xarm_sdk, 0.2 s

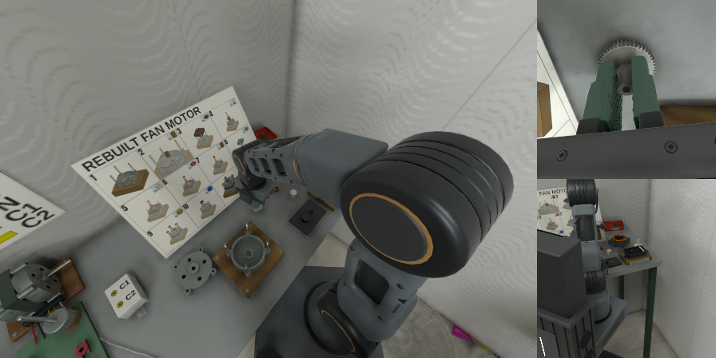R 337 222 30, 0 0 -100, -50 -87 -1, 13. Base. Camera 15 170 551, 62 2 -79, 4 -100 0
arm.set_servo_cartesian([337.3, 221.5, 30.0, -179.7, 0.0, -30.0])
arm.set_gripper_position(114)
base.move(0.0, 0.0, 0.0)

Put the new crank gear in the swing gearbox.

arm.set_servo_cartesian([340.7, 205.5, 62.3, -179.6, -0.1, -31.4])
arm.set_gripper_position(79)
base.move(0.2, 0.0, 0.0)
